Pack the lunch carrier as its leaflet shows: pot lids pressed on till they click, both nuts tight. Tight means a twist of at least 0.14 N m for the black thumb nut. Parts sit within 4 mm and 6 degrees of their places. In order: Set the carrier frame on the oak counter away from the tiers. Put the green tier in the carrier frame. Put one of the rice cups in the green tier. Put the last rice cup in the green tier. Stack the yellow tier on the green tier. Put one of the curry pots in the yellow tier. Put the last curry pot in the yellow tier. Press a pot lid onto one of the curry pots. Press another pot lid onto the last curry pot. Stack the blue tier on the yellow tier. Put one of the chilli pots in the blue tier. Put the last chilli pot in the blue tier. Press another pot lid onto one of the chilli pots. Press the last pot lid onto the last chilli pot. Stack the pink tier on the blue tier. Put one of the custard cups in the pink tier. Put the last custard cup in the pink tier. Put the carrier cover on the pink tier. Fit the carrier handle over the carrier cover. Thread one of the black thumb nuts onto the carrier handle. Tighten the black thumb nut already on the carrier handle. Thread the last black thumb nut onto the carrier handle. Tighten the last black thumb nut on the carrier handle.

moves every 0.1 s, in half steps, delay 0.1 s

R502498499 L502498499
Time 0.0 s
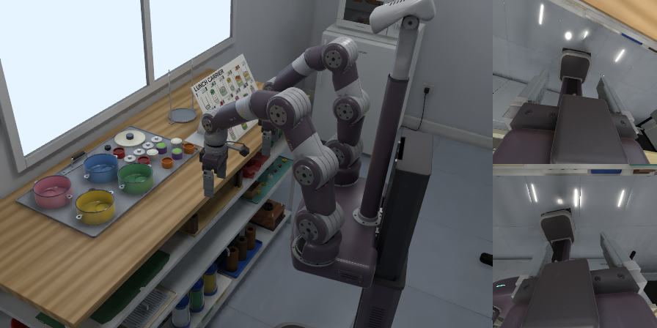C534 R532747641500600501531499595094e576645611 L486741571500600499531500595094e533651534

R501494497 L502494499
R501486497e500488500 L501486497e500488500
R502474499e498474501 L501474497e500474500
R502462499e498462501 L501462497e500462500
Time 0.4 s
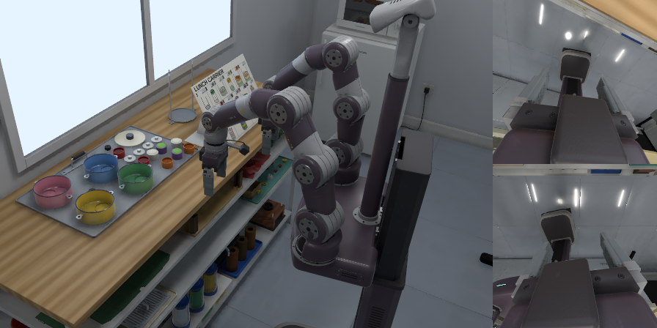C534 R532745641501600501531499595094e576644611 L486739571501600499531500595094e533650534

R501452497e504458498 L502452499e502456499
R501444497e507456495 L502444499e503454497
R504450498e504456498 L504450498e502456499
R504454498e500456500 L503454497e500456500
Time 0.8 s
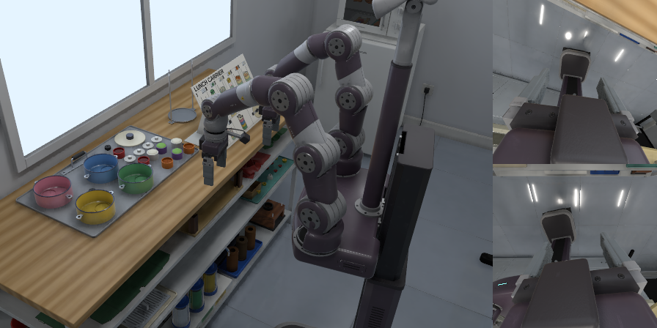C534 R532735641500600501531499595094e577635610 L486729572500600500531500595094e533641534

R502456499e498456501 L501456497e500456500
R499456498e498456501 L502456499e500458500
R501456497e500456500 L502456499e500458500
R502456499e500456500 L501456497e500458500
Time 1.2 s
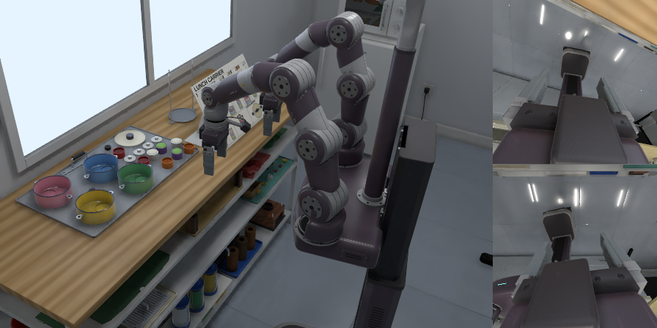C534 R532725641501600501531499595094e577624610 L486719572500600499531500595094e533629533

R502456499e500456500 L501456497e500458500
R501456497e500458500 L502456499e500458500
R501454497e502458499 L502456499e500456500
R502456499e500458500 L501458497e500458500
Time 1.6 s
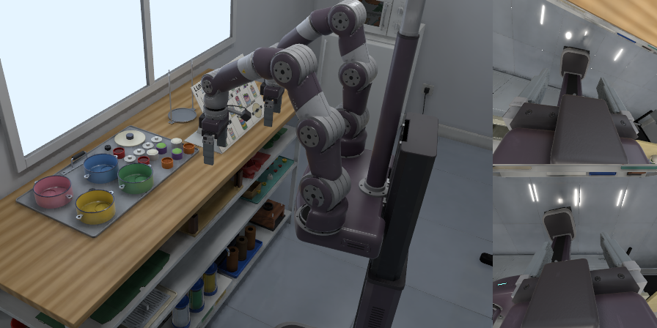C534 R532716641501600501531499595094e577617610 L486711572500600500531500595094e533622533

R502458499e500458500 L501458497e500458500
R501458497e498458501 L502458499e500458500
R503464497e494458502 L504464498e498460501
R504476498e493466505 L502476499e497468503
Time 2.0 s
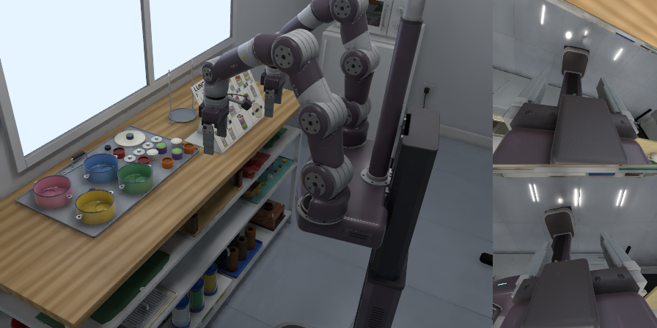C534 R532708641501600501531499595094e577608610 L486702572500600499531500595094e533613534

L501490497
hold
R501498497
hold
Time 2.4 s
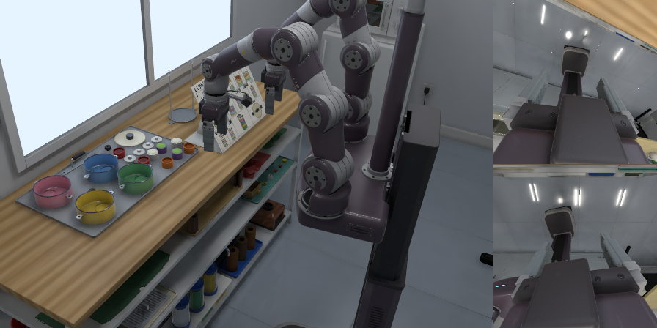C534 R532706641501600501531499595094e576604611 L486700571501600499531500595094e533609534

hold
hold
B501498504
B502495511
B502492518
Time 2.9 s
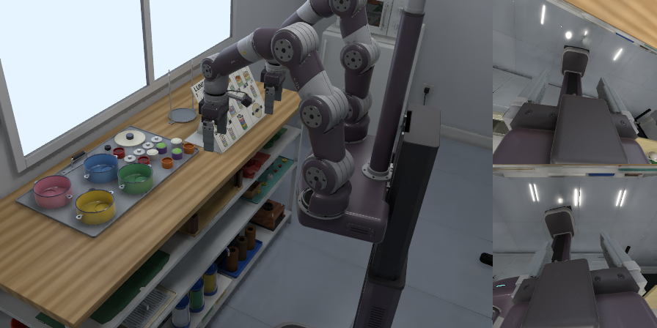C534 R531706641501600501531499595094e576604611 L485700571500600500530500595094e533609534

B503489526
B505485534
B507481541
L501498502 B508479547
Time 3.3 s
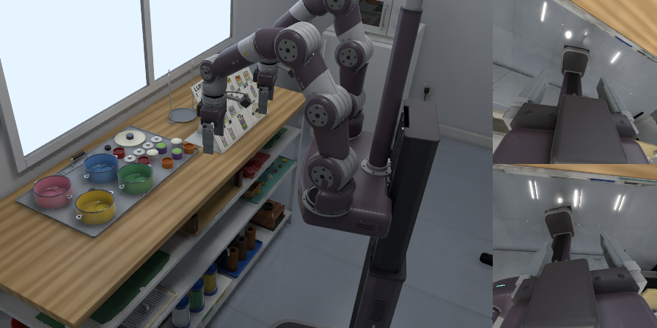C534 R524706641500600501522499597094e571604615 L484700568501600500522500597094e534609535

B509477553
B510474560
B511471565
B512469570
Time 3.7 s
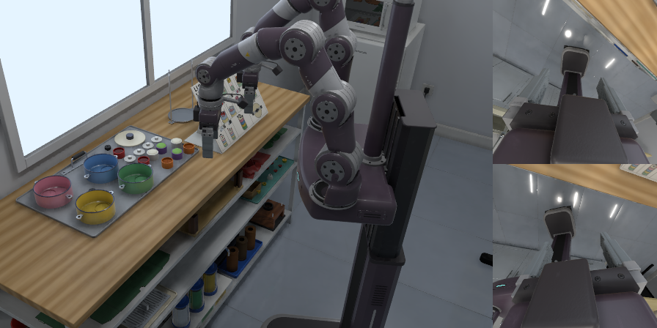C534 R509706641500600501506499600094e561604622 L482700562501600500506500600094e537609537

B513467575
B513466579
B514465581
B515463583
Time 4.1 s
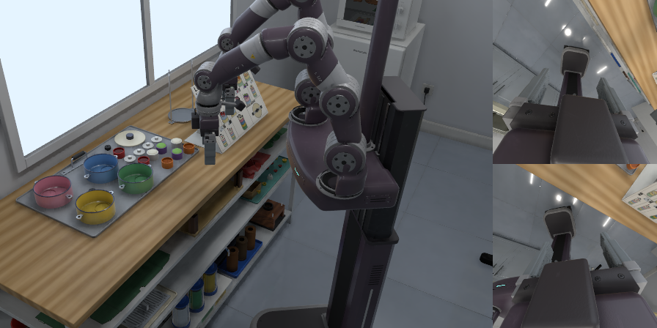C534 R490706637500600501484499599094e545604630 L482700554501600500483500599094e541609541

B515463584
B515463585
B515463585
B514463584
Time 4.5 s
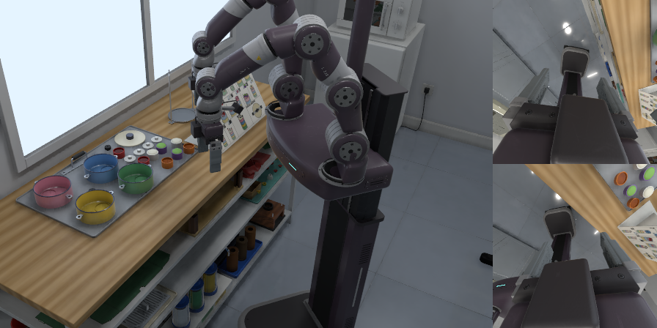C534 R470706627500600501459499591094e526604634 L483700544501600500459500591094e543609547

B514464583
B514465581
B514466578
B513467574
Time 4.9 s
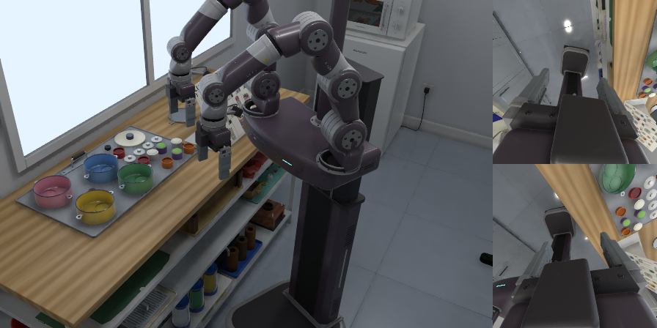C534 R455706612500600501438499579094e506604633 L487700535501600500438500579094e544609553

B512469570
B511471566
B510474560
B509476554
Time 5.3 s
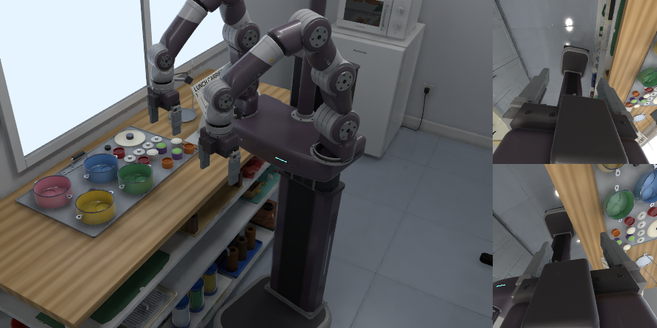C534 R444706598500600501424499564094e490604628 L491700529501600500424500564094e544609558

B508479548
B506481542
B505485534
B504488526
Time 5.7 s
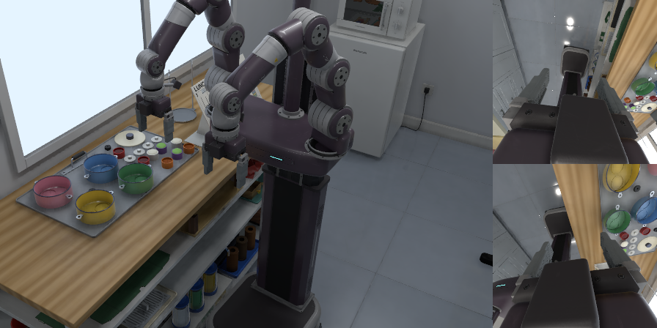C534 R438706587500600501415499553094e480604623 L495700525501600500415500553094e543609562

B503492519
B502495511
hold
hold
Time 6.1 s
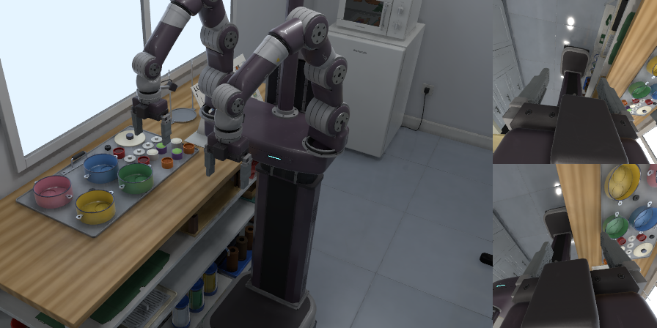C534 R437706583500600501413499549094e476604620 L496700524501600500413500549094e543609563

L504498502
hold
hold
hold
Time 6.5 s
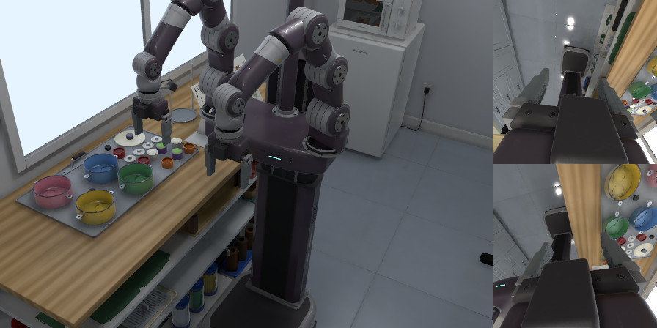C534 R437706583499600501413499549094e475604620 L497700524501600500413500549094e543609563

E497501
E481508
E453519
E419533
E389546
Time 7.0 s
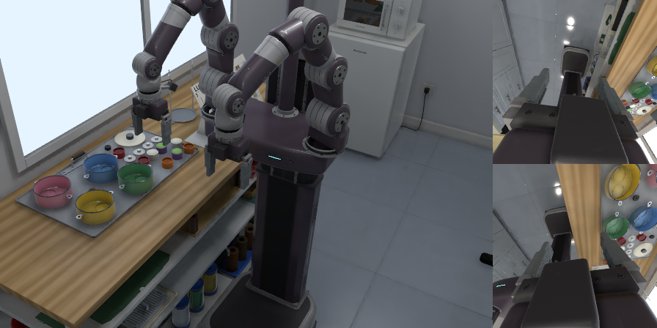C534 R437706583499600501413499549094e475604620 L496700524501600500413500549094e543609563

E366555
E352561
E350562
E359558
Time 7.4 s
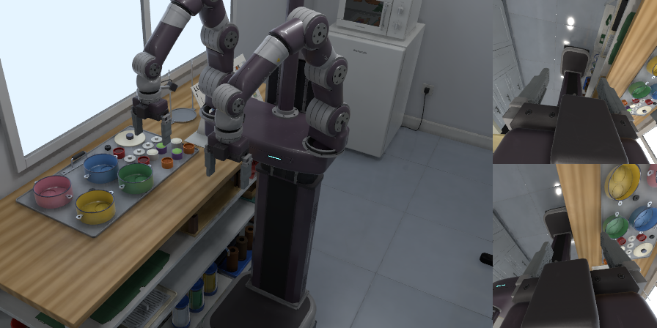C534 R437706583499600501413499549094e475604620 L496700524501600500413500549094e543609563

E379550
E408537
E443523
hold
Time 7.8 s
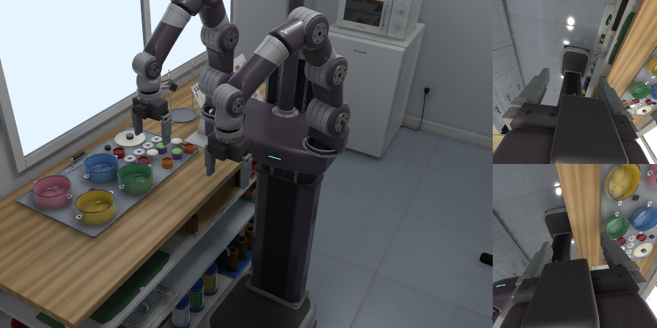C534 R437706583499600501413499549094e475604620 L496700524501600500413500549094e543609563

hold
hold
hold
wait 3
B499499499
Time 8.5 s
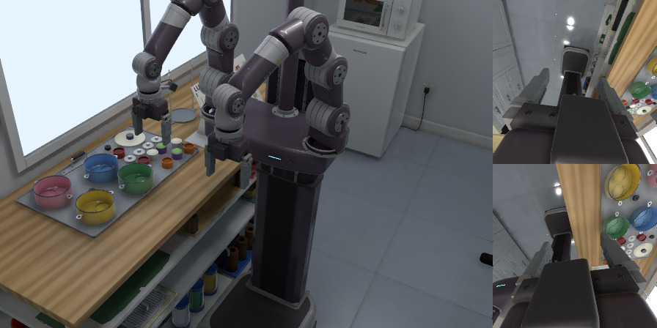C534 R437706583499600501413499549094e475604620 L496700524501600500413500549094e543609563

B496498497
B494497495
B493496494
B493496494
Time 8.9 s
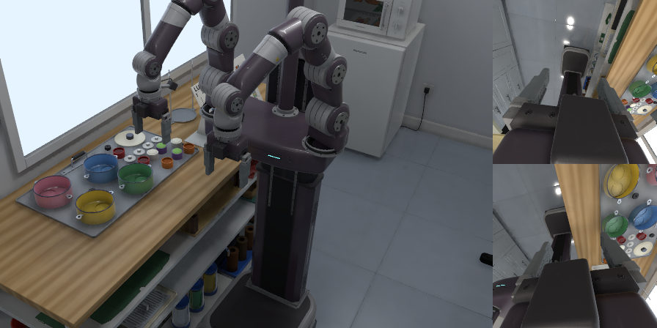C534 R437706586499600501414499550094e476604622 L496700526501600501413500550094e542609564

B495497495
hold
hold
hold
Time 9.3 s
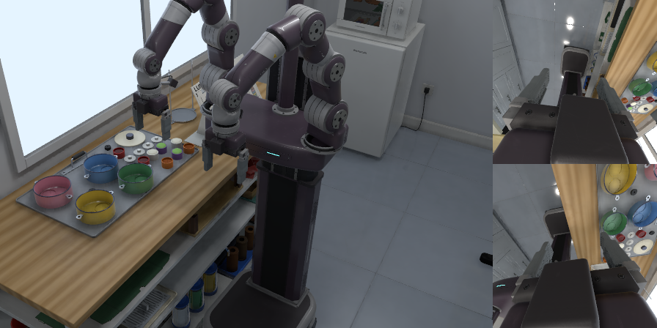C534 R436706589500600500414499551094e475604625 L494700529501600500414501551094e541609567

hold
hold
hold
hold
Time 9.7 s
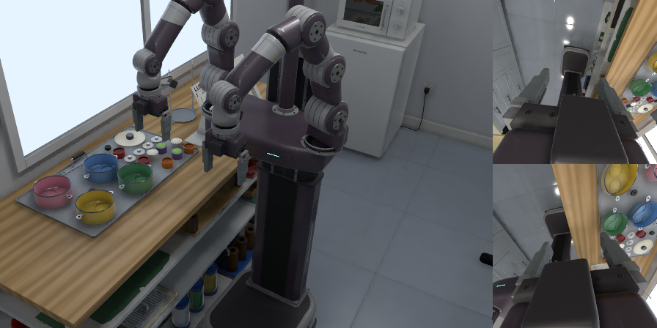C534 R436706589499600501414499551094e475604625 L494700529501600500414500551094e541609567

hold
hold
hold
hold
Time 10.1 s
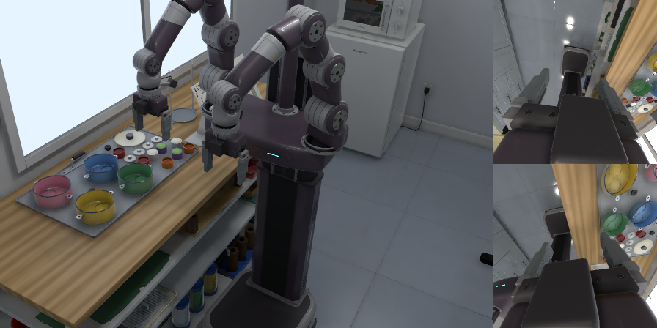C534 R436706589499600501414499551094e475604625 L494700529501600500414500551094e541609567

hold
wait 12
R500500523501506502460
R498504546499512502460
R494506576499520502460
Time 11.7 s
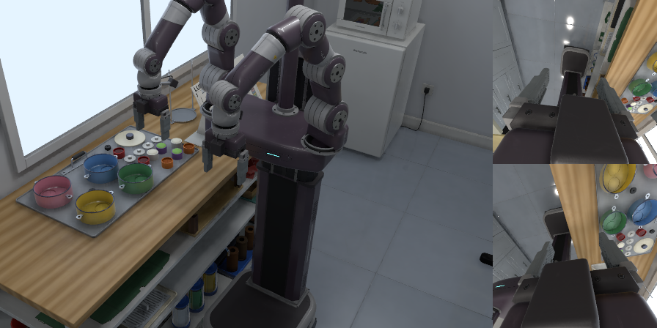C534 R436706592499600501416499554073e476603626 L494700528501600500414500551094e541609567

R491508602499526504474
R491508617500532506500
R489510625500534506500
R489510630502534506500
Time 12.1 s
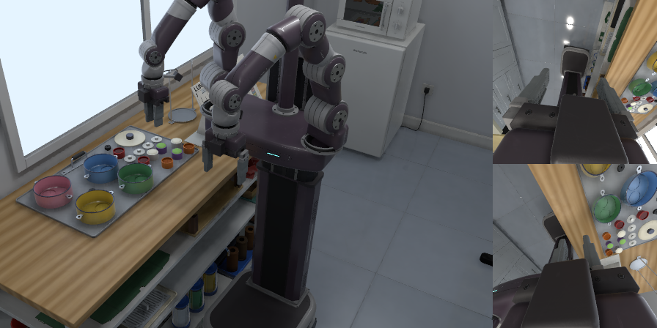C534 R434708613496600499428498569032e482603633 L494700529501600500414500551094e541609567

R489512630502534508500
R488512628504534507500
R489510630504536507500
R489510632504536505500
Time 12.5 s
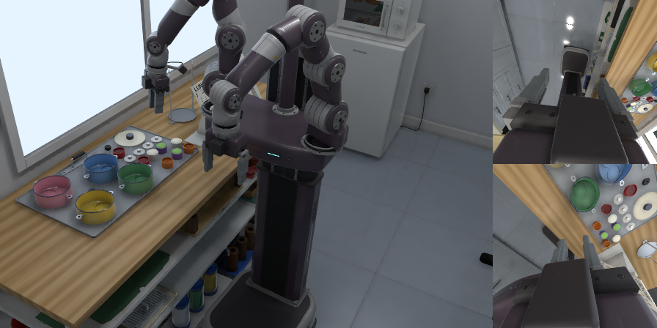C534 R432711640492600499447497585032e484603636 L495700529501600500414500551094e541609567

R490510634504536505500
R488510634504534505500
R488512634504534505500
R490512634504536505500
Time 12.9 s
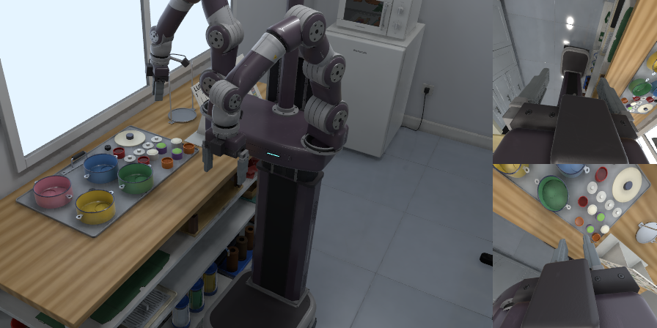C534 R429713668488599500471496596032e477604641 L494700529501600500414500551094e541609567

R490512634504536505500
R490510634504534505500
R489510632502534506500
R489510632502536506500
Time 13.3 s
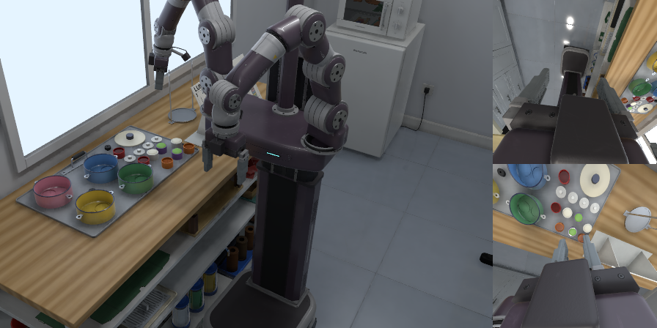C534 R427716696485599503496496600032e468608656 L494700529501600500414500551094e541609567

R490512634502536506500
R489510632502534506500
R491510631502534508500
R491510631502536508500
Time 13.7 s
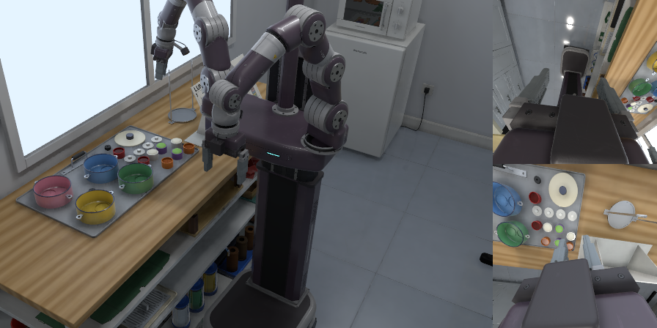C534 R425719724482598506521498598032e463616673 L494700529501600500414500551094e541609567

R490510629502536506500
R490510621502532506500
R489508611502530506500
R492506591503524503500
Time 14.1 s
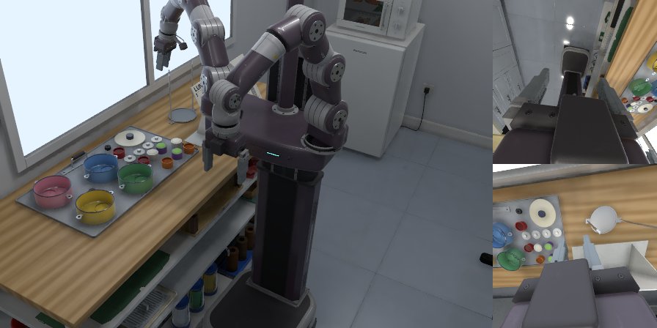C534 R423721750480598510544500590032e460628688 L494700529501600500414500551094e541609567

R495504570503518503500
R496502545503514503500
R499500527
R501498512502504501500
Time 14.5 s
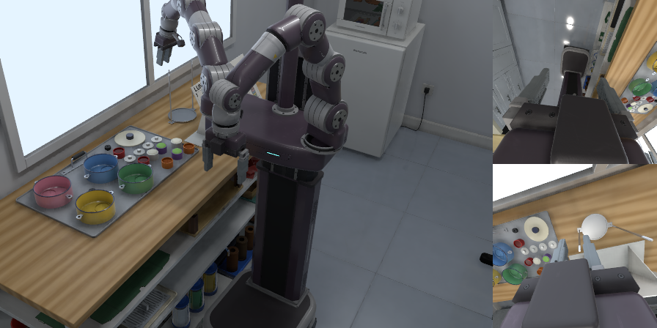C534 R422723763480597513555500583032e459638697 L495700529501600500414500551094e541609567

hold
hold
R499498498
R501500498
R512510490500498500500
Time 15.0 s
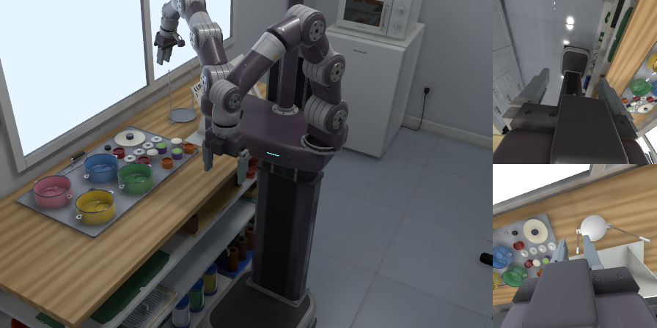C534 R422723765480597514556500583032e459639698 L495700529501600500414500551094e541609567

R524520481
R524536481
R518552484500498500500
R510564491
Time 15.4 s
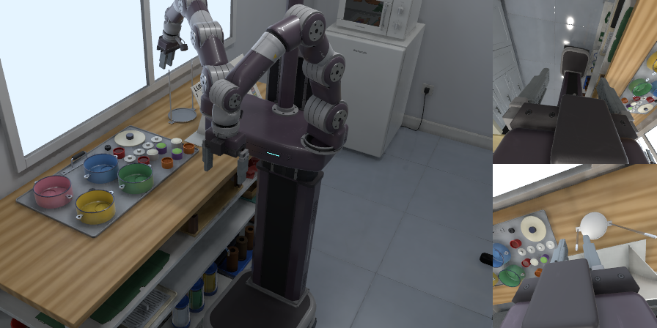C534 R425728762480597513555500583032e460639698 L495700529501600500414500551094e541609567

R503566497
R501562498
R501552498
R501536498
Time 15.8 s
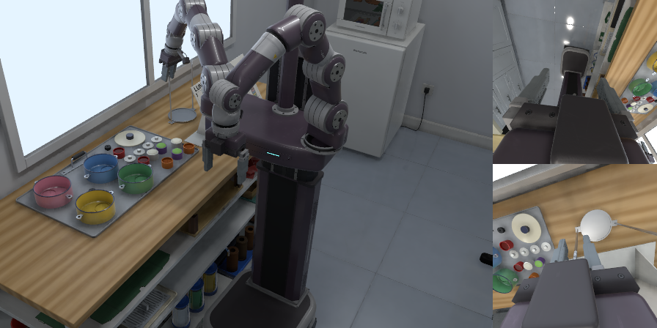C534 R426742761480597513555500584032e460645701 L494700529501600500414500551094e541609567

R501520498
R501506498
hold
hold
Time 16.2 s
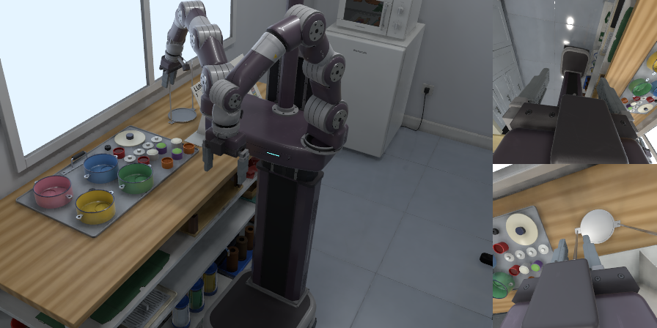C534 R426747761480597513554500584032e459649702 L495700529501600500414500551094e541609567

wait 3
R503496497
hold
R501496498
hold
hold
R501498498500500500468
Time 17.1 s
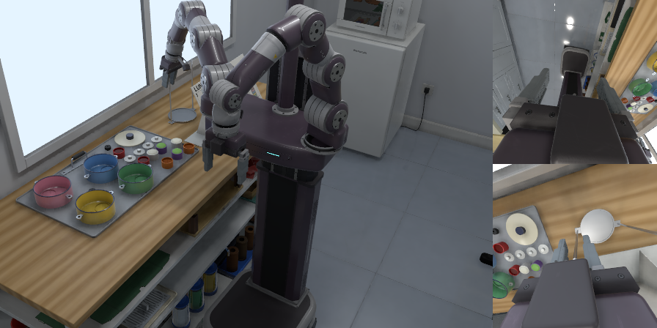C534 R426747761480597513554500584032e459649702 L495700529501600500414500551094e541609567

hold
hold
hold
R501496498
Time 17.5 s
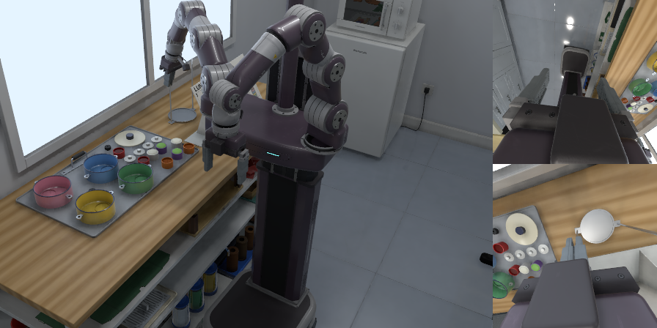C534 R426747761480597513554500584006e459649702 L495700529501600500414500551094e541609567

R501488498
R501478498
R502464499
R502454499
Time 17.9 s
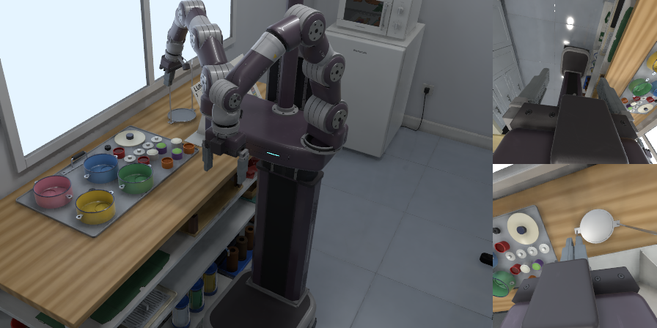C534 R426745761479597511555503584006e460647702 L494700529501600500414500551094e542609567

R502440491
R498434480
R496440462504494501500
R492452442504488499500
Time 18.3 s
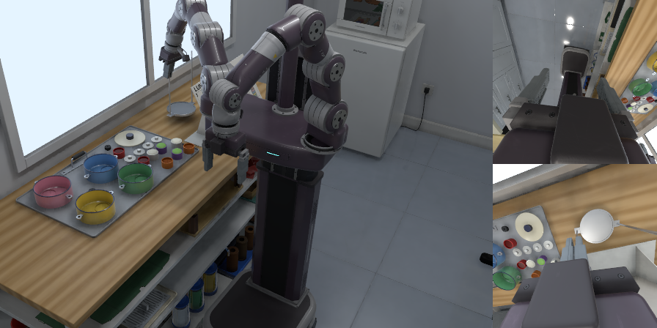C534 R426735759479597512555501584006e460641698 L495700529501600500414500551094e542609567

R490466428501486498500
R489476422499486498500
R488482420500486500500
R490484420501488498500
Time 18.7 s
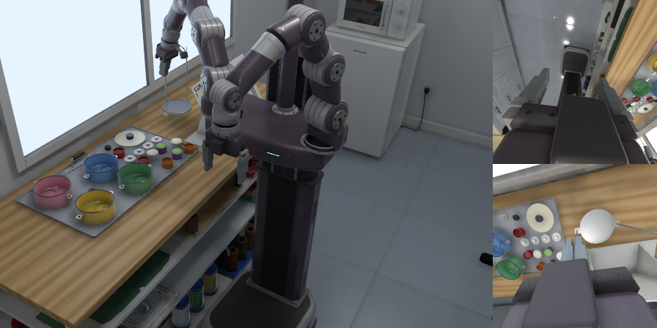C534 R423729746477597511547501588006e461630689 L495700529501600500414501551094e542609567

R490484420501486498500
R490484418501486498500
R492484419501486498500
R492486419499486498500
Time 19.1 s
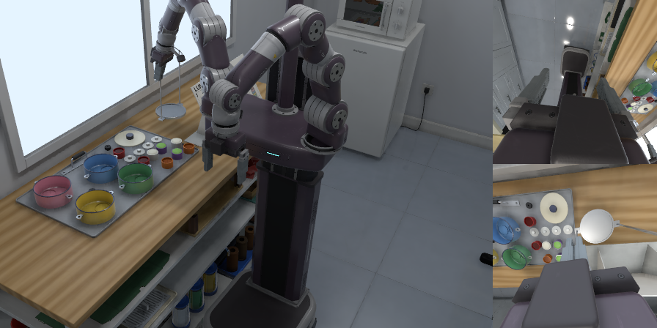C534 R420726729477597509538500592006e460623680 L494700529501600500414501551094e542609567

R494488419500486500500
R498488418501486498500
R498488419501486498500
R500488419501486498500
